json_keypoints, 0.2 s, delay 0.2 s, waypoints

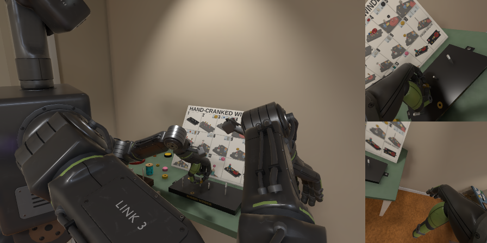R 433 -332 967, -1 0 -100, 100 1 -1, 96, tips 15 -12 123, 21 106 124, 4 106 125, -13 107 122, -28 104 102. L 483 32 835, 0 0 -100, -99 -16 0, 4, tips 17 -33 106, 18 -59 108, 7 -45 65, -10 -42 57, -22 -41 52. Base. Camera 17 -589 1264, 52 82 -24, 85 -53 -1
{"right": {"points": [434.0, -332.2, 1087.4, 375.1, -332.2, 967.8, 491.1, -331.5, 966.9], "thumb": [15.0, -12.1, 123.1], "index": [21.1, 105.7, 124.2], "middle": [4.0, 106.4, 125.3], "ring": [-12.5, 106.7, 121.6], "little": [-28.1, 104.4, 102.2]}, "left": {"points": [483.2, 32.5, 954.5, 471.1, 30.6, 834.5, 494.5, 34.3, 834.5], "thumb": [17.0, -32.9, 106.1], "index": [18.4, -58.8, 107.6], "middle": [6.6, -44.5, 64.7], "ring": [-10.3, -42.3, 57.2], "little": [-21.7, -41.0, 52.0]}, "base": [0.0, 0.0, 0.000]}

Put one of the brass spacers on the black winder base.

{"right": {"points": [433.1, -332.2, 1087.4, 375.1, -332.2, 967.4, 491.1, -331.3, 967.4], "thumb": [14.9, -12.0, 123.1], "index": [21.1, 105.6, 124.3], "ring": [-12.6, 106.7, 121.6], "little": [-28.2, 104.3, 102.2]}, "left": {"points": [483.8, 32.6, 949.7, 473.6, 30.9, 829.7, 493.4, 34.1, 829.7], "thumb": [17.6, -34.8, 104.7], "index": [19.4, -55.7, 105.6], "middle": [6.6, -44.6, 64.7], "ring": [-10.6, -41.7, 57.8], "little": [-21.1, -40.1, 52.6]}, "base": [0.0, 0.1, -0.001]}
